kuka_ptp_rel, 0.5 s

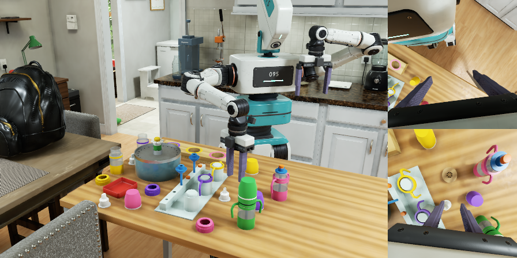R joints 97 41 -104 65 -81 83 -91, 579 -329 99, 0 1 -100, 92 40 0, 50. L joints 127 40 -84 122 -49 98 -92, 276 129 316, 0 0 -100, 0 100 0, 128. Torso joints 399. Base. Camera 1735 -760 715, -92 22 -33, 23 97 0

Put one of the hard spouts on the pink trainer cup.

R: PTP_REL {A1 -0.74, A2 3.25, A3 -2.41, A4 -0.74, A5 0.68, A6 -2.42, A7 -6.55}
L: PTP_REL {A1 -0.08, A2 0.03, A3 -0.06, A4 0.14, A5 -0.10, A6 -0.11, A7 0.04}
SET_torso({t1 1.0})
